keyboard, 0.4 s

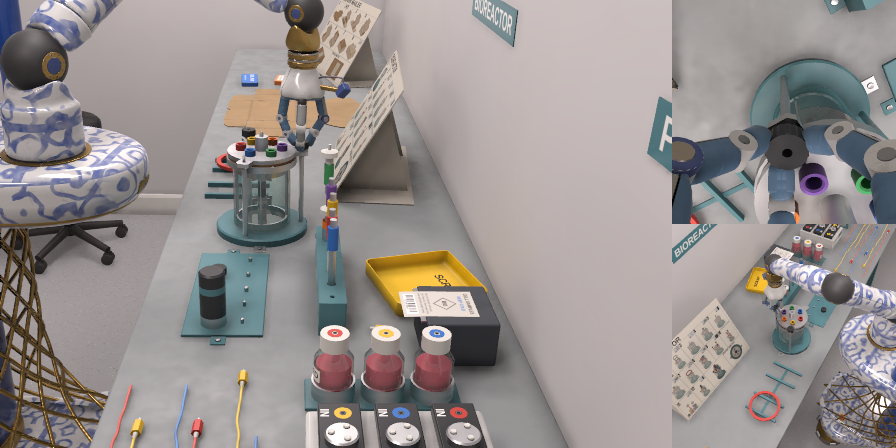R -54 477 1460, -1 100 -1, -85 -1 -52, 19, tips 0 -17 146, 17 12 147, -14 6 145. Base. Camera 668, 1 41 91, 100 -3 0

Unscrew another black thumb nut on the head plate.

> q13 x13 thumb 1 -1 1 index -1 3 1 middle -4 -2 3
